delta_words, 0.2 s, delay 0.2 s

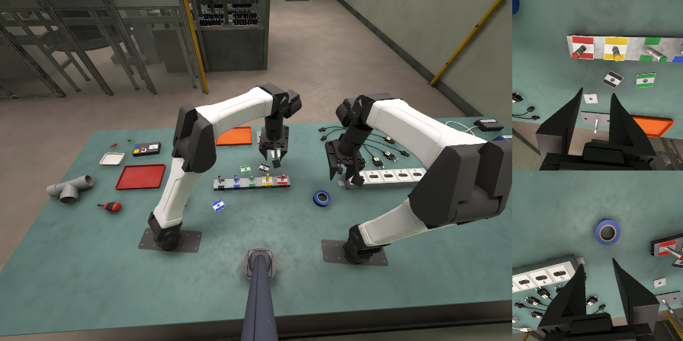R 278 513 336, -1 100 0, -100 -1 2, 49. L 65 538 439, 9 99 14, -99 8 14, 49. Camera 1435, 0 81 58, 100 0 0

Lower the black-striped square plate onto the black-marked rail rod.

R tipaway 0 close 1 L left 34 down 57 away 29 tipnear 5 cw 12 tipleft 5
